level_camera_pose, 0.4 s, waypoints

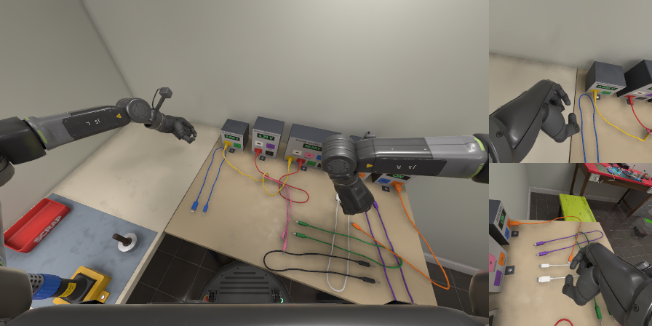R 316 492 243, 15 94 31, 63 15 -76, 5, tips 18 33 106, 18 61 108, 6 43 74, -10 40 66, -22 39 59. L -186 471 480, 64 74 -23, 6 -34 -94, 9, tips 18 -30 107, 18 -64 108, 7 -44 75, -10 -40 66, -21 -39 59. Base. Head 0 50. Camera 1383, 0 79 61, 100 0 0
R579623311515594531563515424005t500500500i500500500m500500500r500500500l500500500 L453618370564574477506466406009t500500500i500500500m500500500r500500500l500500500 B500500500 E500500

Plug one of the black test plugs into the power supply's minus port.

R578630293520597515523511403005t499499500 Li500500501l501499499
